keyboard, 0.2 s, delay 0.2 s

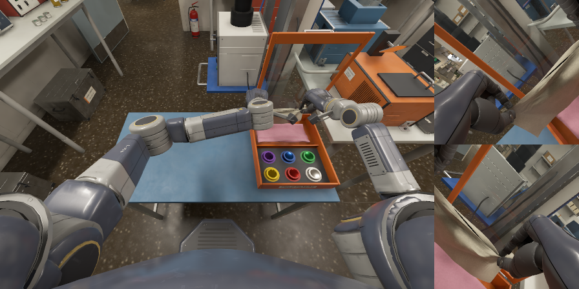R 349 476 475, 0 92 39, -24 -38 89, 0, tips 14 35 125, 17 48 125, 7 45 62, -10 43 56, -22 42 51. L 157 475 473, -1 92 38, -24 37 -90, 0, tips 15 -39 123, 17 -53 124, 7 -45 63, -11 -43 56, -22 -42 51. Base. Head 0 58. Camera 664, 0 85 53, 100 0 0

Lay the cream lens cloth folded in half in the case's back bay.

R> d19 f22 w12 i3 L> d21 f21 w13 i2
